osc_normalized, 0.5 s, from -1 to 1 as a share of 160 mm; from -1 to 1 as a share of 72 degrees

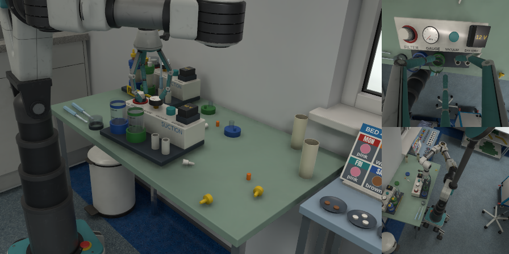R 312 -153 974, 0 0 -100, -26 -97 0, 62, tips 0 -37 200, 32 19 199, -33 19 200. Base. Camera -241 -1096 1394, 55 72 -44, 80 -59 3

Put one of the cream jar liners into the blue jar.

[0.734, -0.537, -0.046, -0.003, -0.025, 0.259, 0.29, 0.000, 0.000, 0.000, 0.000, 0.000, 0.000, 0.000, 0.000, 0.000, 0.000, 0.000, 0.000]
